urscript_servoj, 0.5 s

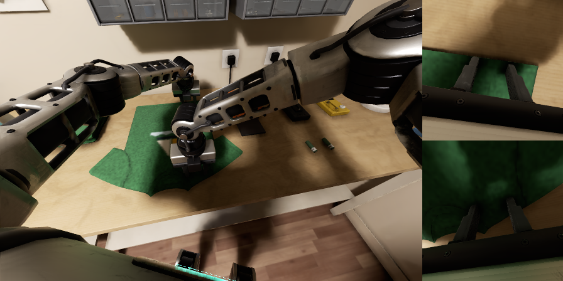R joints 103 -13 -119 90 -75 59 74, 331 109 14, 1 0 -100, 35 -94 0, 45. L joints 82 18 -97 38 -104 59 -136, 687 247 17, 39 12 -91, 30 -95 0, 45. Torso joints 438. Base. Head 12 49. Camera 115 16 428, 64 14 -75, 21 -98 0
servoj([1.7996, -0.2185, -2.0819, 1.5637, -1.3091, 1.0246, 1.2952]) # right
rq_move(150) # right
servoj([1.4242, 0.3210, -1.6961, 0.6621, -1.8149, 1.0329, -2.3795]) # left
rq_move(150) # left
set_torso([0.438])
set_base([0.000, 0.000, 0.0000])
set_head([0.2089, 0.8557])

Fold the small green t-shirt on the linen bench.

servoj([1.7930, -0.2181, -2.0855, 1.5598, -1.3103, 1.0208, 1.2917]) # right
rq_move(180) # right
servoj([1.4157, 0.3104, -1.6937, 0.6385, -1.8083, 1.0290, -2.3938]) # left
rq_move(173) # left
set_base([0.000, 0.000, 0.0004])
set_head([0.2095, 0.8571])
